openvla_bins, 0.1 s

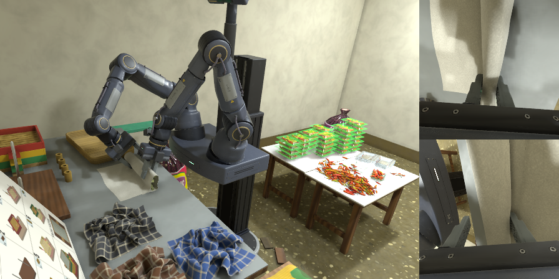R -303 82 1215, 48 59 65, -68 72 -16, 64. L -236 136 1114, -33 92 19, 76 14 64, 20. Base. Camera 1390, 7 -92 -39

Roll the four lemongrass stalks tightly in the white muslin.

128 128 128 122 123 138 148 128 129 128 136 132 119 36 128 128 128
